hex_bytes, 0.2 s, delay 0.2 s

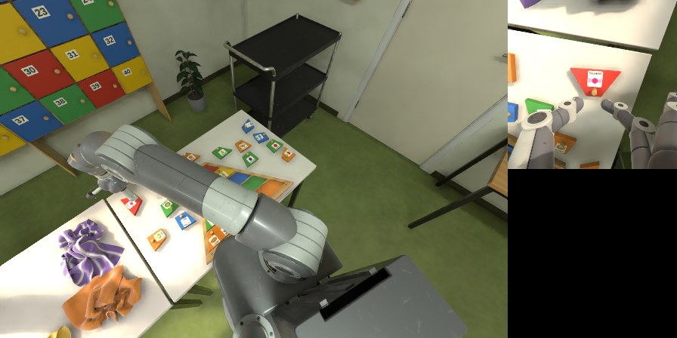R -550 863 406, 1 100 0, -77 1 64, 30, tips 0 -28 176, 30 125 157, 0 25 178, -30 124 157. Base. Camera 945, 0 85 53, 100 0 0

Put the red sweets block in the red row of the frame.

7FA80882A803800811CD1800800800800800800800800800800800800800800800
